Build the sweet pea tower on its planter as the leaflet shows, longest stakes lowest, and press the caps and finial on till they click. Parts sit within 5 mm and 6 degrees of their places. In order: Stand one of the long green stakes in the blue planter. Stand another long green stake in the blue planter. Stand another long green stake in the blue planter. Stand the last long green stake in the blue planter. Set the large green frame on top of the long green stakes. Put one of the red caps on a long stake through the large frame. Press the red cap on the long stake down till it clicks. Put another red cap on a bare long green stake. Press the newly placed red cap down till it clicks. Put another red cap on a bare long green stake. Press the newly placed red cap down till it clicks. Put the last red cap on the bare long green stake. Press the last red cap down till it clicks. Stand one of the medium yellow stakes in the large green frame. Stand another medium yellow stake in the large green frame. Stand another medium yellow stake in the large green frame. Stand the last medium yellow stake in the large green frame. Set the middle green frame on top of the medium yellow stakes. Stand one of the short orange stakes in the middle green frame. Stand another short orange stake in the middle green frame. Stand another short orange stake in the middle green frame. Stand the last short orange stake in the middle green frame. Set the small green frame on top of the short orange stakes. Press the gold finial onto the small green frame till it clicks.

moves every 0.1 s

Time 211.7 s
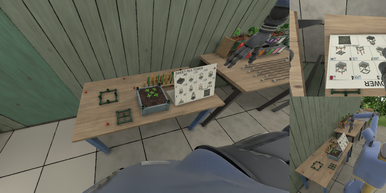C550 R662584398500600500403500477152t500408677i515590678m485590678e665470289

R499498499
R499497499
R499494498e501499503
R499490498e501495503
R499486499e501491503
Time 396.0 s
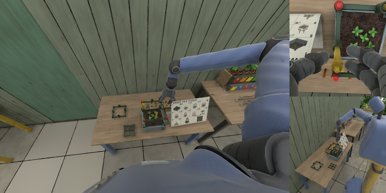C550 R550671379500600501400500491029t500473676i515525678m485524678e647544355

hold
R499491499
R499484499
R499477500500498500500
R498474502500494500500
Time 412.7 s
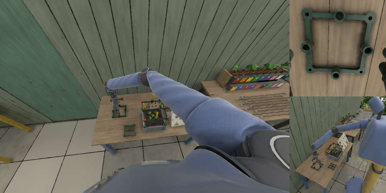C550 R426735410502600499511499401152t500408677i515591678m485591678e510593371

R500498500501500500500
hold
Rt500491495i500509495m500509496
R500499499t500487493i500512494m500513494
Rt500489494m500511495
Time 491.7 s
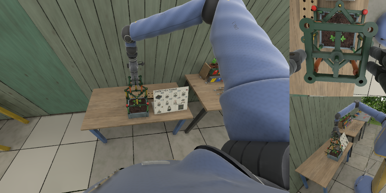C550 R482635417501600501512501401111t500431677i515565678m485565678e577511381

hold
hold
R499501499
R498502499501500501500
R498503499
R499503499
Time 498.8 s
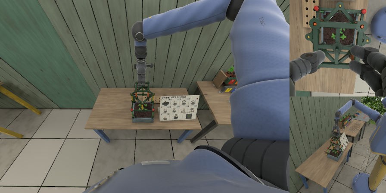C550 R498627401500600502499502400044t500466676i515532678m485532678e597507374

R511499485500502500500 B513491515
R511499484500503500500 B513491516
R511498483500503500500 B513491515
R511498483500503499500 B514490515
R511499483500503499500 B514490516
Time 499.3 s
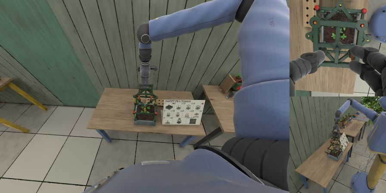C550 R505627393501600503493503400044t500466676i515532678m485532678e605507371

R511500484499503500500 B513490516
R511499483499503500500e514500494 B513491515
R511498483500503500500 B514491515
R510498483500503500500 B514490515
R510499483500503500500 B513490516
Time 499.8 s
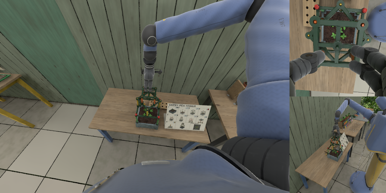C550 R511627384500600502487502401044t500466676i515532678m485532678e612507368

R510499483499503499500 B513491515
R509498483499503499500 B513491514
R508499484500503500500 B513491514
R508499484500503500500 B512491514
R508499485500503500500 B511492513
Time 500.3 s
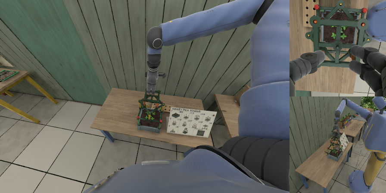C550 R516627377501600502482502402044t500466676i515532678m485532678e617508367

R507499484500502500500e510500495 B511492513
R506499485500502500500 B511492513
R506498486499502500500 B510493512
R506499487499502500500 B510493511
R505499488500502500500 B509494510
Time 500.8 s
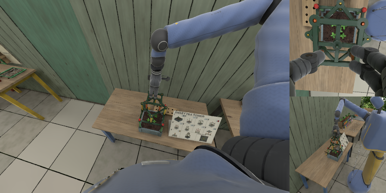C550 R521627369500600502478502403044t500466676i515532678m485532678e622508364

R505499489500502499500 B508494509
R504498488 B508494509
R503498489500501500500 B507495508
R503499491500502500500 B506496507
R503499492 B505496506
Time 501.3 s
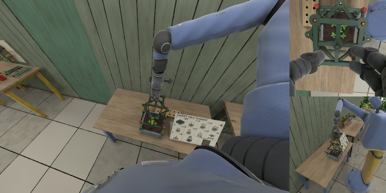C550 R523627364501600502475502403044t500466676i515532678m485532678e624508363

R502499493500501500500 B505497505
R502499494 B504497504
R501499495 B503498504
R500498496 B502499503
R499498496500501500500
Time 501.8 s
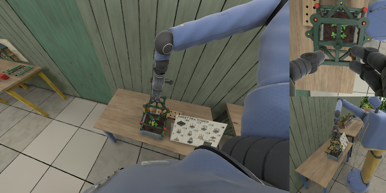C550 R524627362501600502474502404044t500466676i515532678m485532678e625509363

B500499500
hold
hold
hold
hold
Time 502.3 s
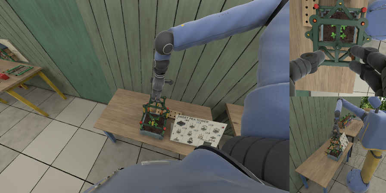C550 R524627362501600502473502404044t500466676i515532678m485532678e625509363

hold
hold
hold
R499493499500499500500e503490495
R499487502500498500500e501478491
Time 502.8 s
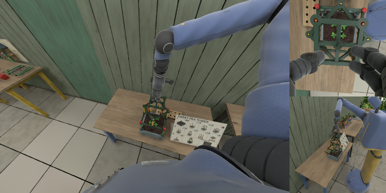C550 R524626362501600502474502403044t500466676i515532678m485532678e625507362

R498486508500494500500e502483492
R498491514500489500500e504494495
R499498519500486500500e503503499
R499504523500484499500
R498506525500483500500
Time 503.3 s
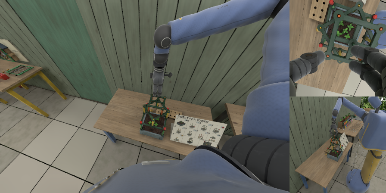C550 R524624371501600501495501400044t500466676i515532678m485532678e624502362

R498506525500482500500
R498508524501482500500
R498510523501482500500e497506504
R498513523501482500500e494507505
R498516525501482500500e495510506
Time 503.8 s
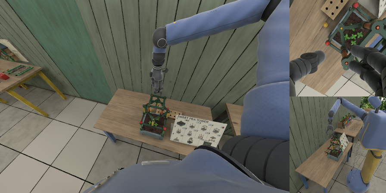C550 R523631387500600501533501406044t500466676i515532678m485532678e622505364

R498522525501482500500
R499528525501482500500e496524510
R499535525501482500500e494530512
R499542524501483500500e492528512
R498545521501484500500e489526512
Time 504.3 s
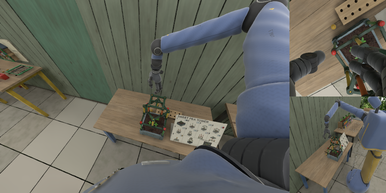C550 R523651402500600500563500422044t500466676i515532678m485532678e616517370

R498547518501486500500e487527512
R499549515501488500500e489529511
R498549512501491501500e489530510
R499550507501494501500
R499550504501496501500
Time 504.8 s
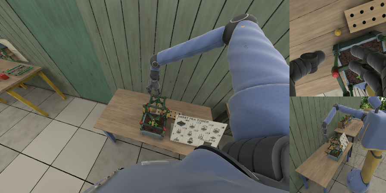C550 R523679409500600500576500436044t500466676i515532678m485532678e609532376

R499548501501498500500
R499543499
R499541498e493529504
R499542498
R499542498e494536502
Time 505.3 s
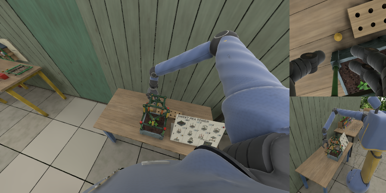C550 R523703410500600500577500436044t500466676i515532678m485532678e603547380

R500541498e501543498
R500541498e502546496
R500542498
R499541498
R499537499
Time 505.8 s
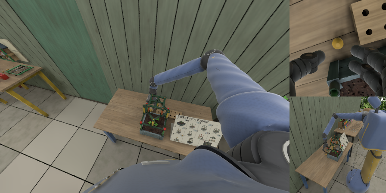C550 R523728409500600500577500436044t500466676i515532678m485532678e600569379

R499528499
R499517499
R499507499
R500500499
hold
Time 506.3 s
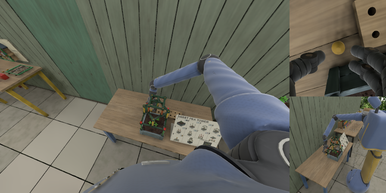C550 R523735409500600501577501436044t500466676i515532678m485532678e598576378

hold
R499505500
R499512501
R499521500
R498526499e493525496
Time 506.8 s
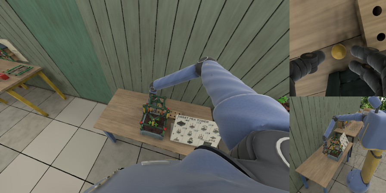C550 R523743410500600500577500436044t500466676i515532678m485532678e596580378

R498523499e498529493
R500515499
R501507499
hold
hold
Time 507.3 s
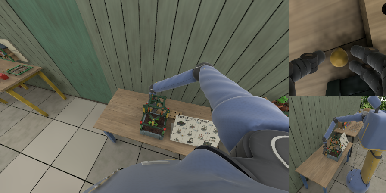C550 R523749410500600501577501436044t500466676i515532678m485532678e595588376

hold
Rt500504500i500496500m500496500
Ri500495500m500495500
Rt500505500i500495500m500495500
Rt500504500i500495500m500495500
Rt500504500i500495500m500495500
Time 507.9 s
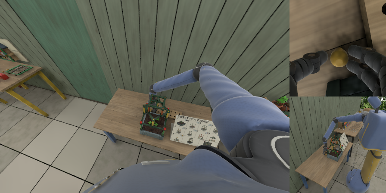C550 R523749410500600501577501436035t500471676i515528678m485528678e595588376

Rt500504500i500495500m500495500
Rt500504500i500495500m500495500
Rt500504500i500495500m500495500
Rt500501500i500495500m500495500
Rt500503499i500498499m500498499
Rt500511496i500493497m500493497
